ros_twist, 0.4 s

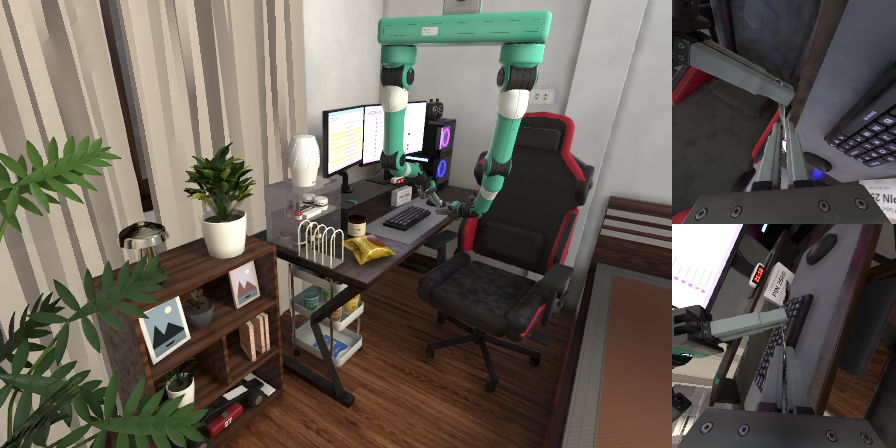R 288 26 773, 59 73 -34, 15 -51 -84, 3. L 338 33 793, 48 -46 -74, 3 86 -51, 5. Base. Camera -1429 -136 1368, 86 34 -37, 37 -93 1

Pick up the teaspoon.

right_twist: {linear: {x: 0.000, y: 0.000, z: 0.000}, angular: {x: 0.00, y: 0.00, z: 0.00}}
right_gripper: {position: 0.000}
left_twist: {linear: {x: 0.000, y: 0.000, z: 0.000}, angular: {x: 0.00, y: 0.00, z: 0.00}}
left_gripper: {position: 0.030}
cmd_vel: {linear: {x: 0.000, y: 0.000}, angular: {z: 0.000}}
